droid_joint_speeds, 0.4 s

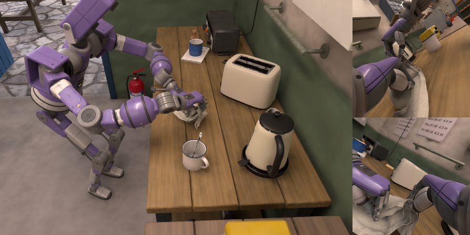R joints 104 30 -60 69 98 -43 -31, 700 -42 953, 25 40 -88, 54 70 47, 0, tips 16 41 123, 21 57 125, 4 56 124, -12 53 122. L joints 95 32 -74 100 20 -44 53, 636 -17 874, 42 -24 -88, -76 44 -48, 0, tips 10 -47 123, 17 -52 126, 7 -45 62, -10 -43 56. Torso joints 340. Camera 905 -933 1691, -25 71 -66, 95 32 -2

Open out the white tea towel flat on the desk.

[0.03, -0.06, 0.04, -0.15, 0.06, -0.06, -0.12, 1.00, 0.000, 0.000, 0.000, 0.000, 0.000, 0.000, 0.000, 0.000, 0.000, 0.000, -0.002, 0.000, 0.00, 0.00, 0.00, 0.00, -0.01, 0.00, 0.00, 1.00, 0.000, 0.000, 0.000, 0.000, 0.000, 0.000, 0.000, 0.000, 0.000, 0.000, 0.000, 0.000, 0.000]
